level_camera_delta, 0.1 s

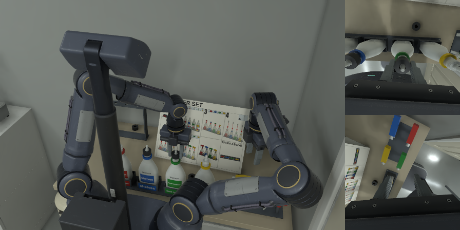R 284 753 831, 0 100 0, 23 0 -97, 52. L 8 825 924, 0 100 0, 96 0 -28, 34. Base. Camera 1891, 0 57 82, 100 1 0

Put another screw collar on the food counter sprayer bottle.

R500500500 L500502500500553500466 B500500500
